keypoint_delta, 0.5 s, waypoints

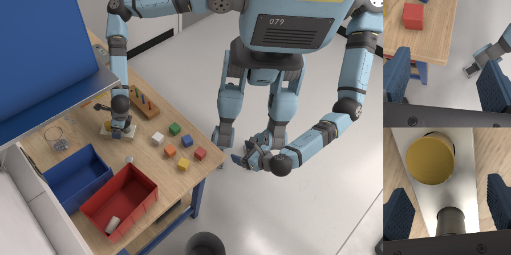R -281 1014 678, -20 98 3, 11 0 99, 84. L 233 922 516, -61 53 59, 69 0 72, 77. Camera 1057, 3 83 56, 100 -4 0

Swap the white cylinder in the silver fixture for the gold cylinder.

R545416495500501500500501500 L501500500499499500499499500
